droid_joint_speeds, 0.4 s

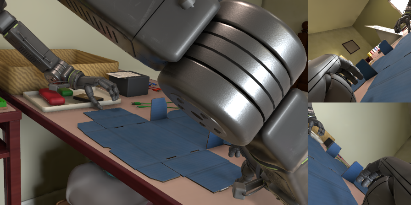R joints 45 54 -82 63 6 51 50, 531 -253 831, 33 58 -74, 37 64 67, 46, tips 13 10 105, 18 69 106, 3 69 105, -10 69 102, -23 71 92. L joints 50 59 -96 73 24 45 37, 513 248 831, 38 -55 -74, -41 62 -67, 46, tips 12 -10 104, 18 -69 105, 3 -69 105, -10 -69 102, -23 -71 92. Torso joints 762. Base. Camera -1 -614 1124, 61 74 -27, 79 -61 10

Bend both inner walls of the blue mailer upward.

[0.05, 0.11, 0.00, 0.20, -0.01, -0.10, 0.06, 0.43, -0.001, 0.004, 0.000, 0.000, 0.000, 0.000, 0.000, 0.000, 0.000, 0.000, 0.000, 0.000, 0.000, 0.000, 0.000, 0.07, 0.10, 0.01, 0.17, -0.03, -0.09, 0.05, 0.42, 0.000, -0.002, 0.000, 0.000, 0.000, 0.000, 0.000, 0.000, 0.000, 0.000, 0.000, 0.000, 0.000, 0.000, 0.000, 0.000, 0.000, 0.000, 0.000]
